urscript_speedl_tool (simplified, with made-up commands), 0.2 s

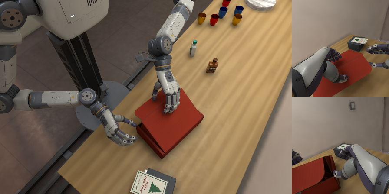R -48 719 264, 86 50 -12, 4 -30 -95, 52, tips 15 13 124, 21 80 125, 4 80 125, -12 81 121, -28 83 110. L 58 669 360, -22 91 -36, -56 18 81, 63, tips 15 -8 124, 21 -86 125, 4 -86 125, -13 -87 122, -27 -89 109. Base. Camera 823, 0 86 51, 100 0 0

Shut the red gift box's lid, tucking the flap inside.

right: speedl(in_tool([0.025, 0.013, 0.002, 0.38, -0.27, 0.00]), a=5)
right: rq_move(115)
right: set_thumb([0.000, 0.000, 0.000])
right: set_index([0.000, 0.000, 0.000])
right: set_middle([0.000, 0.000, 0.000])
right: set_ring([0.000, 0.000, 0.000])
right: set_little([0.000, 0.000, 0.000])
left: speedl(in_tool([0.016, -0.015, -0.044, -0.17, 0.07, -0.09]), a=5)
left: rq_move(87)
left: set_thumb([0.000, 0.000, 0.000])
left: set_index([0.000, 0.000, 0.000])
left: set_middle([0.000, 0.000, 0.000])
left: set_ring([0.000, 0.000, 0.000])
left: set_little([0.000, 0.000, 0.000])
set_base([0.000, 0.000, 0.00])
